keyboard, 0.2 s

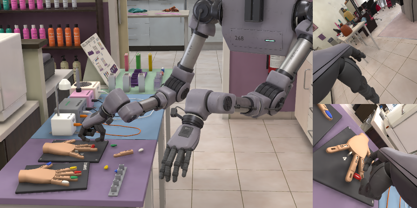R -270 701 1752, -3 98 22, -98 -7 18, 9, tips 15 30 109, 22 63 110, 5 44 74, -11 40 66, -27 37 59. L 38 600 1258, -11 99 -9, 48 14 87, 96, tips 15 12 123, 26 -105 124, 5 -106 125, -16 -106 122, -40 -102 103. Base. Camera 739, -1 30 95, 100 2 0

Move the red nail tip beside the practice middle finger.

R> a2 f7 s1 i4 q1
